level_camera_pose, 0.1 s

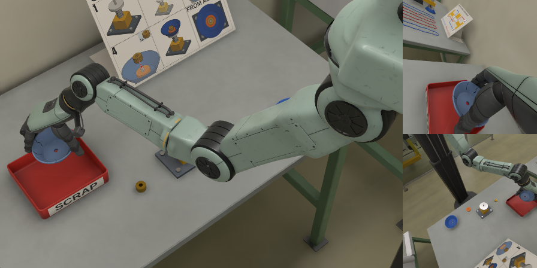R -371 1306 1003, 2 100 0, -99 2 14, 100, tips 19 -5 150, 27 121 150, 5 107 150, -16 108 145. Base. Camera 1442, -1 78 62, 100 1 0
R407827501502600500401502514100t500500500i500500500m500500500r500500500 B500500500

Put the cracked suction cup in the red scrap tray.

R406835500500600500400500507085t500506502i500496501m500498500
